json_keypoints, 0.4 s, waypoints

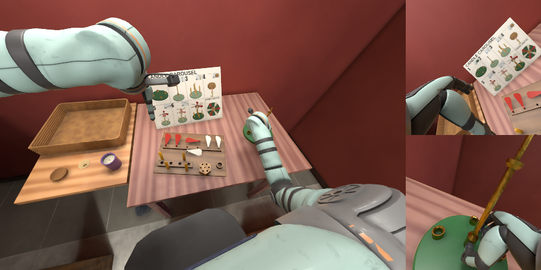R 460 -515 30, 39 -12 -91, -32 -95 -1, 8, tips 15 24 90, 15 52 92, 5 38 52. L 468 -2 335, 0 0 -100, -100 0 0, 81, tips 13 10 103, 18 -89 104, 3 -90 105. Camera 131 -29 604, 55 -24 -80, -35 -94 4
{"right": {"points": [412.6, -500.6, 139.7, 464.1, -502.2, 30.4, 455.4, -528.4, 30.2], "thumb": [14.7, 24.5, 90.4], "index": [15.0, 51.7, 91.6], "middle": [5.4, 37.9, 52.4]}, "left": {"points": [468.2, -2.2, 454.8, 417.7, -2.0, 334.9, 518.3, -2.0, 334.7], "thumb": [12.7, 10.3, 103.3], "index": [17.8, -89.0, 104.3], "middle": [3.4, -89.5, 105.2]}}

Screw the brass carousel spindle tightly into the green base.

{"right": {"points": [422.2, -483.2, 139.1, 465.9, -506.5, 29.4, 453.3, -522.0, 29.5], "thumb": [14.7, 27.5, 89.4], "index": [15.0, 48.7, 90.6], "middle": [5.4, 37.9, 52.3]}, "left": {"points": [467.6, -1.7, 454.9, 417.2, -1.6, 334.9, 517.8, -1.5, 334.9]}}
